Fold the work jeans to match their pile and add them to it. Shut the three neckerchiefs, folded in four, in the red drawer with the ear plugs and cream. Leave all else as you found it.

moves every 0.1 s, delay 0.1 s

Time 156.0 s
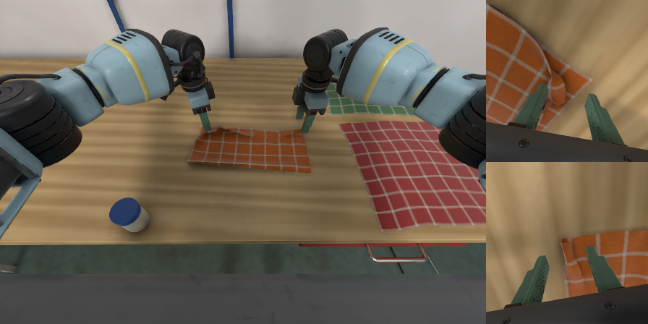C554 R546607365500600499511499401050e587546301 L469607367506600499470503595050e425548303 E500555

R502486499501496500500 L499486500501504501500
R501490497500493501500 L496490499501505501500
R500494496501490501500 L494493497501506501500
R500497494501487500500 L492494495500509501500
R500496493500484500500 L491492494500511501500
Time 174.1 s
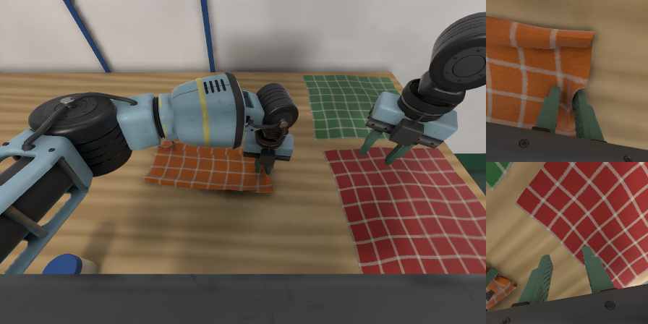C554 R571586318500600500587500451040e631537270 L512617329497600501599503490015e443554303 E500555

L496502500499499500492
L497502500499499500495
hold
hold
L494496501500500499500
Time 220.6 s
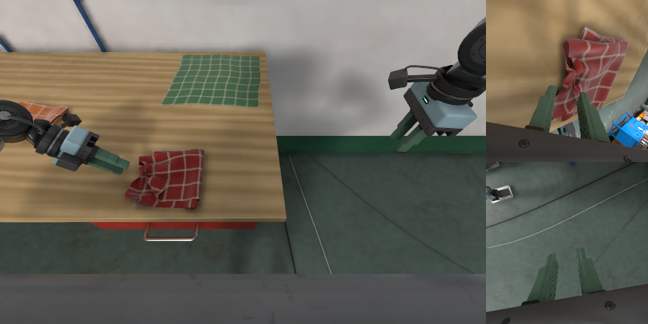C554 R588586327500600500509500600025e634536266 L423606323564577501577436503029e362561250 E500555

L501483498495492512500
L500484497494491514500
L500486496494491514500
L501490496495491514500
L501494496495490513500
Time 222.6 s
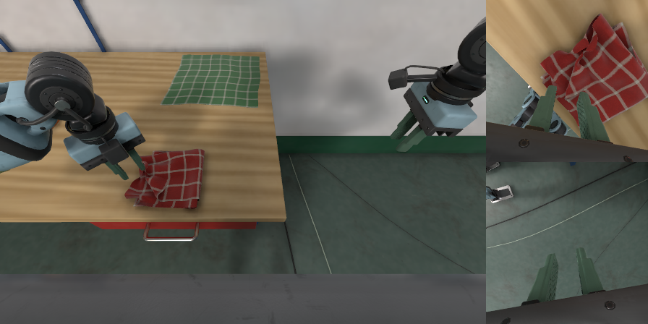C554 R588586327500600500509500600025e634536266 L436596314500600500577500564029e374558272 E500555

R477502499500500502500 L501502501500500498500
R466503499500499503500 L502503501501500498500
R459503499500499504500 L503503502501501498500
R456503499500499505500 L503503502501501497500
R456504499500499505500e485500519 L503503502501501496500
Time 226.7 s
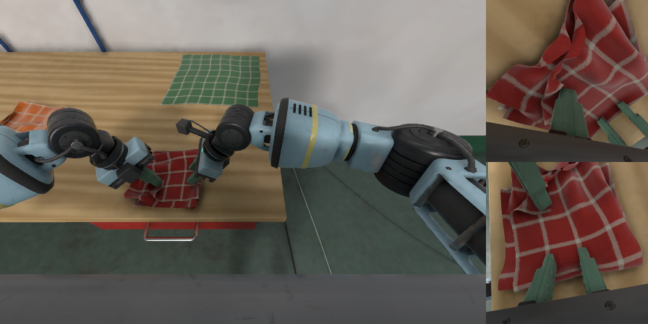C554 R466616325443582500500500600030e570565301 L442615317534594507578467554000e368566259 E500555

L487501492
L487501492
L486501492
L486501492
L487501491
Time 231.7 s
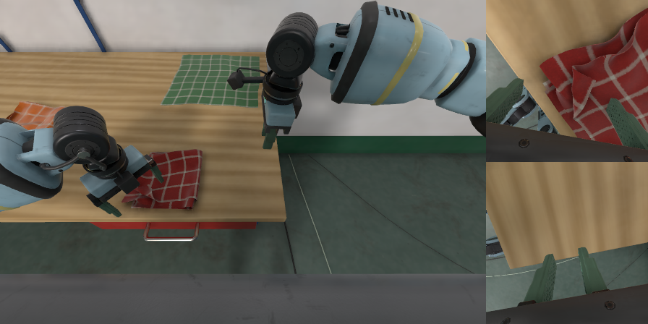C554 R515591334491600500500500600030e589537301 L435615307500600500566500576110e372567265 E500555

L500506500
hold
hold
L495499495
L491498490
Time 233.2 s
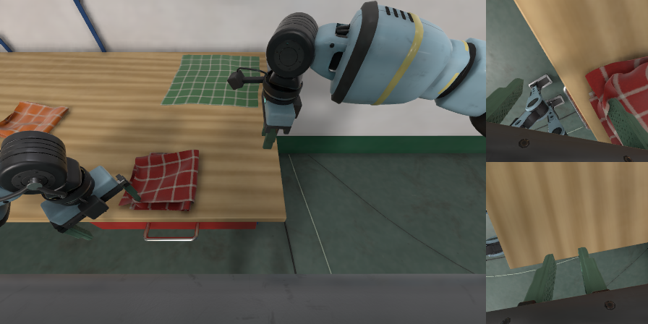C554 R515591334491600500500500600030e589537301 L423613293500600500566500575110e360558248 E500555

L491491490
L492489492
L494486494
L496486497500501500500
L500489503500505500500
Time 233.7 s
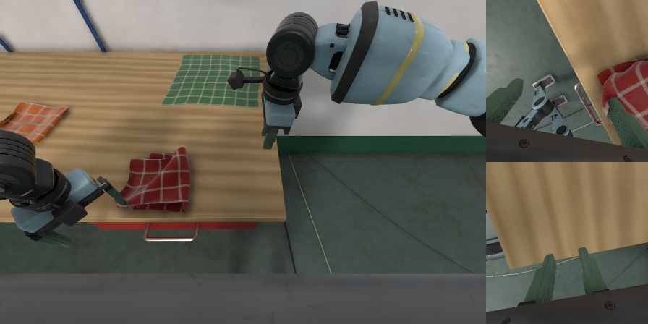C554 R515591334491600500500500600030e589537301 L419606289500600500566500575110e358552243 E500555

L503493510500509500500
L504493515500513500500
L505492518500516500500
L506491519500517500500e506502518
L506491519500517500500
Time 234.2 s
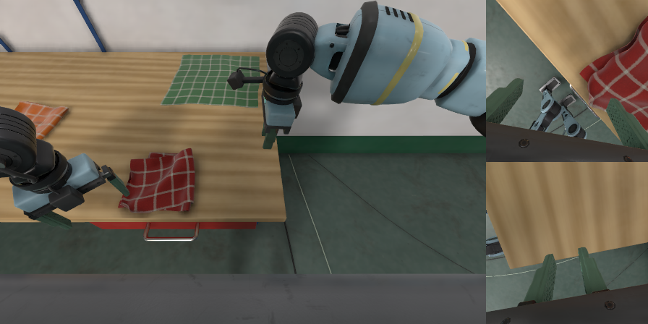C554 R515591334491600500500500600030e589537301 L421602297500600500583500556110e361554250 E500555

L505491520500517500500
L505492519500518500500
L506491519501518500500
L506491519501517500500
L506491519500517500500
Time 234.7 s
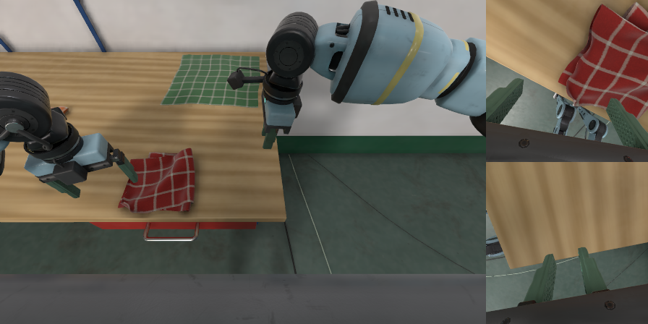C554 R515591334491600500500500600030e589537301 L424597307500600500597500525110e365556260 E500555

L505491519500517500500
L505491519501517500500
L505492519501517500500
L505493517500515500500
L504494514500513500500
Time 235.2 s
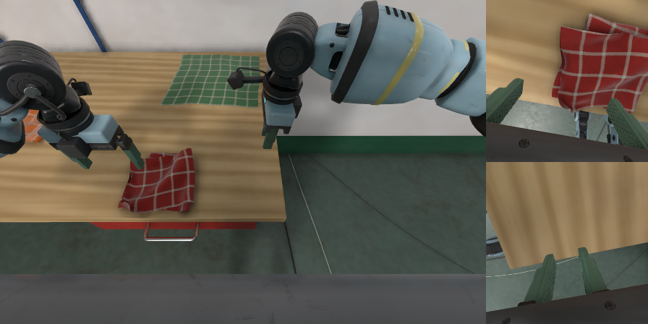C554 R515591334491600500500500600030e589537301 L427592318500600500600500494110e371556269 E500555

L503495510500509500500
L502497507500506500500e502493505
L501498503
L500499501
hold
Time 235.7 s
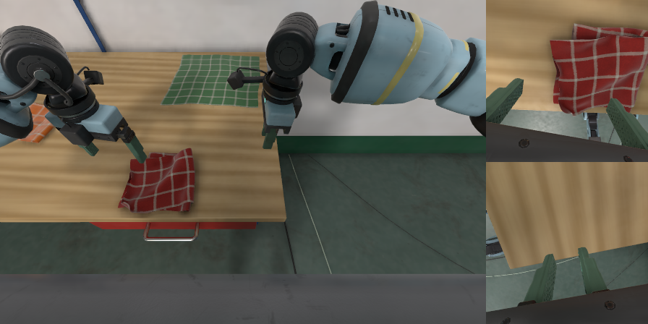C554 R515591334491600500500500600030e589537301 L428591321500600500599500483110e372554272 E500555

hold
L498509501500498499460
L496519503500496499460
L494527504500493498460
L495530504500492498460
L496533504500493498460
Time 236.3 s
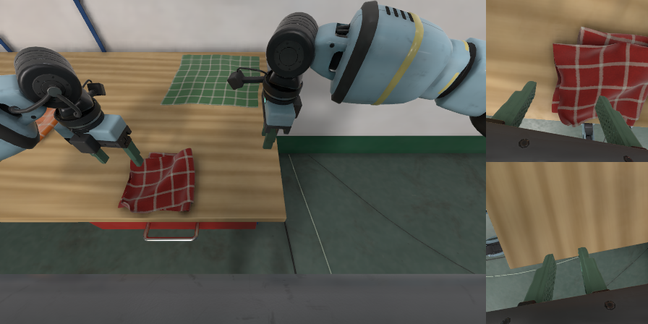C554 R515591334491600500500500600030e589537301 L426601322502600500600498492064e371558269 E500555

L498533503500494499500
L499527502500496500500
L499521502501497500500
L500515501
L500512500500499500500
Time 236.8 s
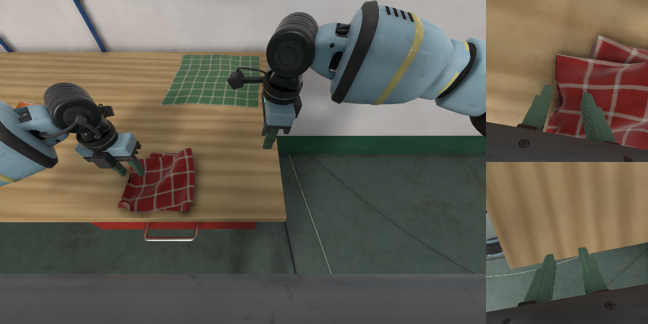C554 R515591334491600500500500600030e589537301 L425615324503600500600497500038e372563267 E500555

L500508501
L500506501
L500503500
L500503500
hold
hold
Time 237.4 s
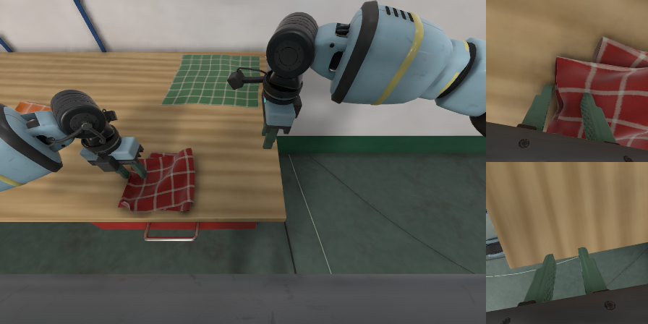C554 R515591334491600500500500600030e589537301 L425617324504600500600496500038e372564267 E500555

L502503500500500500481
L503503500
L504502500
L502503500
L502503500
hold
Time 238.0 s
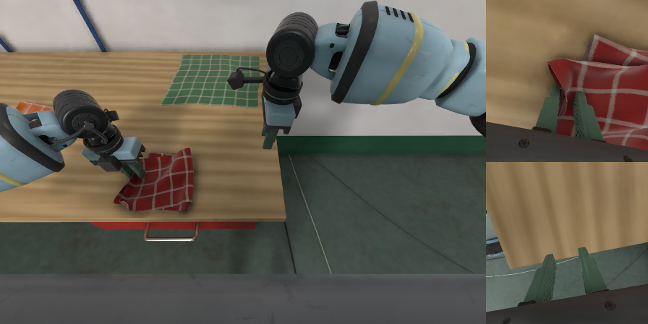C554 R515591334491600500500500600030e589537301 L426617324504600501600496500019e373565268 E500555

hold
hold
L502503499499500500490
L503502499499500500490
L503502499500500501494
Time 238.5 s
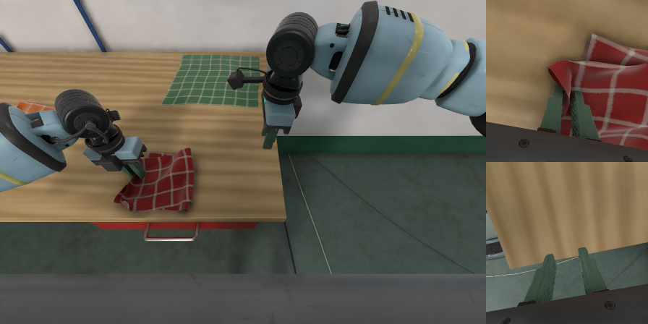C554 R515591334491600500500500600030e589537301 L427617324504600500600496500009e373565268 E500555

L503502499
L502503499500500500495
hold
L501502500499500500500
hold
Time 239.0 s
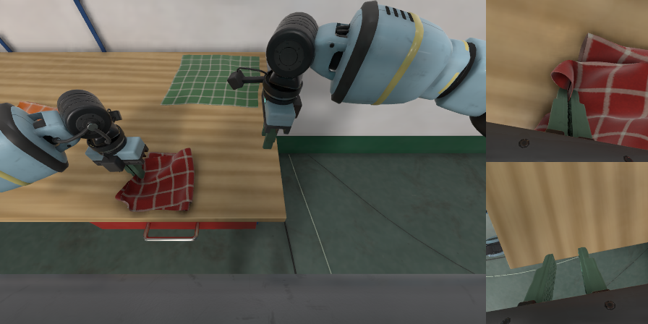C554 R515591334491600500500500600030e589537301 L428617324504600500600496500002e373565268 E500555

hold
L500503499
hold
L502499500500500499500
L505493500500500496500
L509486501500500492500
L512480502500500490500
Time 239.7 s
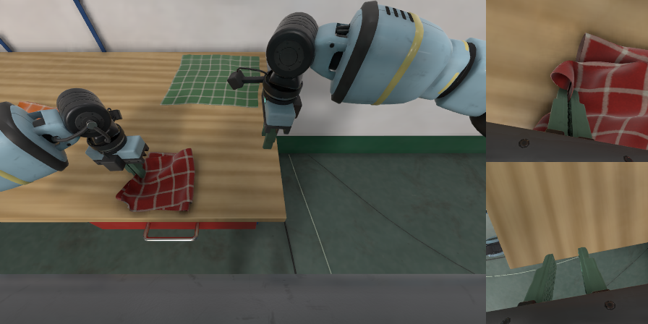C554 R515591334491600500500500600030e589537301 L430615324508600500600492500002e373564268 E500555

L515478502500500488500
L517479503500500487500
L519481503500500487500
L521483503500501487500e501498502
L522484503500502487500
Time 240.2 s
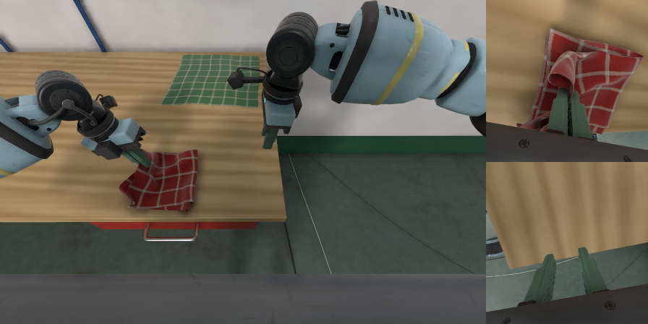C554 R515591334491600500500500600030e589537301 L439604326530595501595470500002e373563268 E500555

L522485503501502487500
L517491502501501486500
L508499502501501485500
R500500500 L497507502501501487500
L490514501500500489500
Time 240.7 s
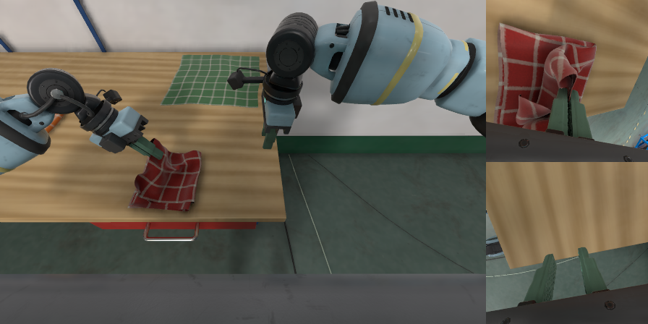C554 R515591334491600500500500600030e589537301 L447600327554584500584447496002e372566265 E500555

L487518501500500491500
L487519501501500493500
L487517500501500495500
L487515500500500496500
L489513500500501497500
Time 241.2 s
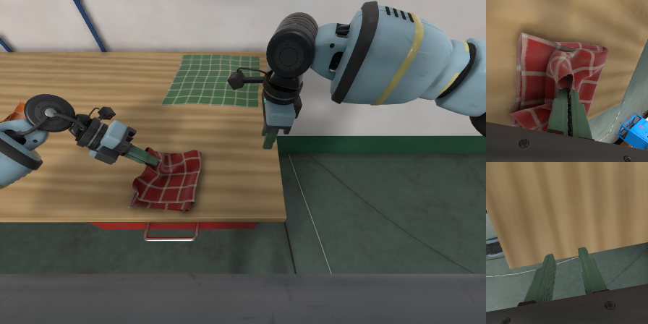C554 R515591334491600500500500600030e589537301 L440609327565576501576435495002e369570258 E500555

L493510500500501498500
L496505500500500499500
L498502500
hold
hold
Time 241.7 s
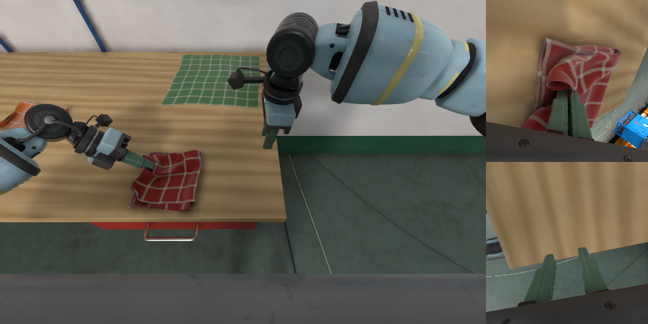C554 R515591334491600500500500600030e589537301 L437612327567574500574433495002e369570257 E500555

hold
L495498500500500500526
L489496500
L486495500
L487495500500500501500
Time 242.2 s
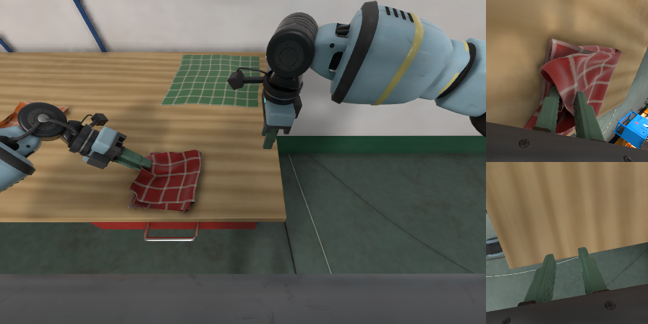C554 R515591334491600500500500600030e589537301 L433611327567574500574433495028e368569256 E500555

L487495500500500502500
L487496500
L487496500500500501500
L487496500
L487495500500500501500
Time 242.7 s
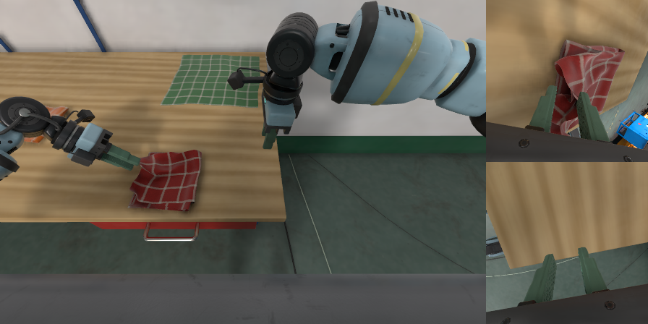C554 R515591334491600500500500600030e589537301 L426608327565576500576435495028e366566254 E500555

L488496500
L492497500
hold
hold
hold
L497494502501501504500
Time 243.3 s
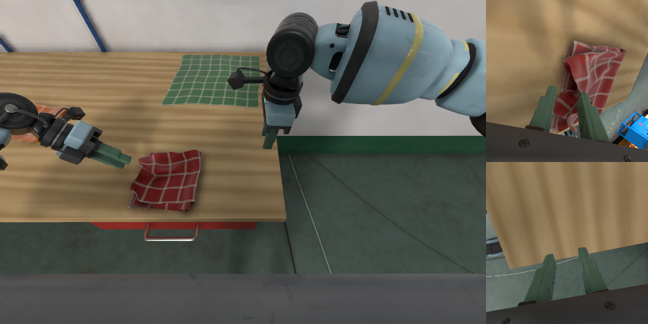C554 R515591334491600500500500600030e589537301 L423607327564576500576436495028e365565253 E500555

L493487503501502508500
L491482504501503510500
L490480504502503510500
L489479504502504511500
L489479504502504511500
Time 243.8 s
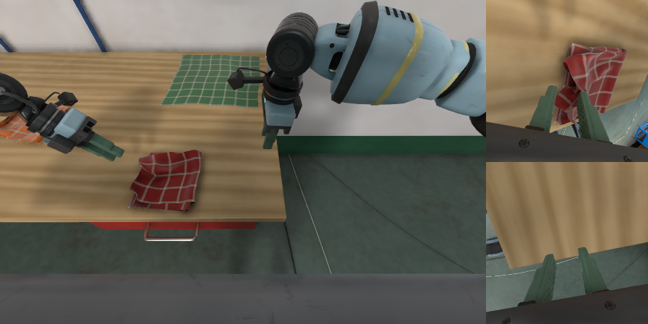C554 R515591334491600500500500600030e589537301 L418599329552585500585448490028e365560257 E500555

L490480504502503511500
L491482503501503510500
L492485503501503508500
L494490502501502506500
L497495501
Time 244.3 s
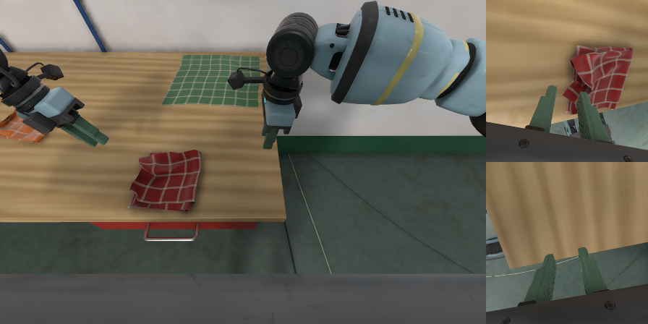C554 R515591334491600500500500600030e589537301 L413589331536593500592465484028e366556262 E500555

hold
hold
L501500500499496501540
L502500499497491501540
L503500498496487501536
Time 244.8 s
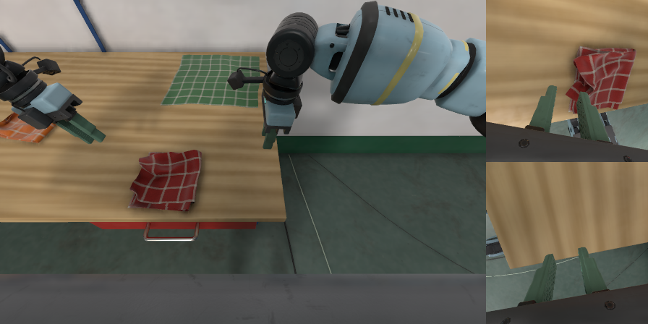C554 R515591334491600500500500600030e589537301 L413588331533594501594467488041e366556262 E500555

L503501498495485502500
L503502498494484503500
L504502498495483502500
L504502498495483502500
L503502498494483502500
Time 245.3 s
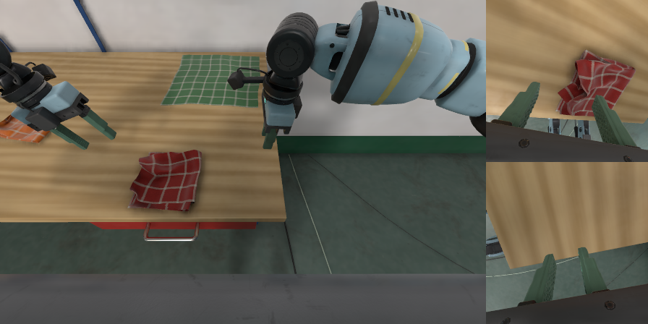C554 R515591334491600500500500600030e589537301 L415589330530595502594471519070e366556262 E500555

L504502498494483502500
L505503498495483503500
L505503498495484503500
L505503498495484502500e501497503
L505503498495483502500
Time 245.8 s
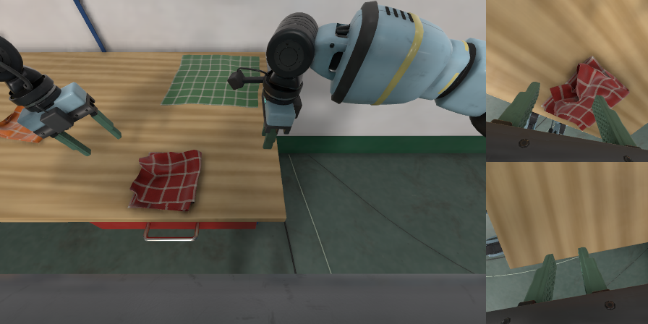C554 R515591334491600500500500600030e589537301 L417590329525597501584478550070e367556264 E500555

L504502498496483502500
L504503497496483502500
L505504497496483502500
L505505498496483502500
L505505498497483502500
